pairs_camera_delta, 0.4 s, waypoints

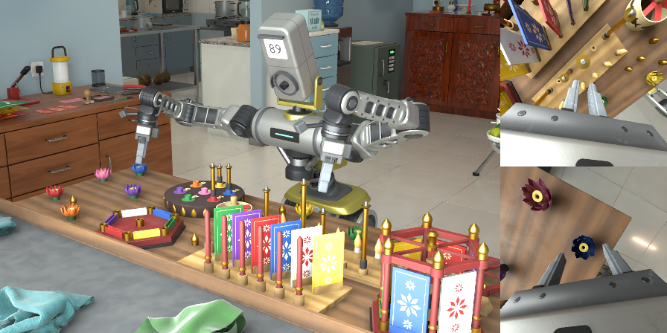R -370 -32 2264, -20 94 28, 0 -28 96, 70. L 172 44 1572, -17 94 30, 8 -29 95, 17. Base. Camera 680, -1 -96 -29

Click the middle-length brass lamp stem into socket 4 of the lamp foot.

R: position x=+0 y=+0 z=+0 rotation rx=+0.0 ry=-0.1 rz=-0.1 | L: position x=+0 y=+25 z=-36 rotation rx=-0.2 ry=-4.6 rz=+0.5 | base forward=+0 left=+0 turn_left=+0.0
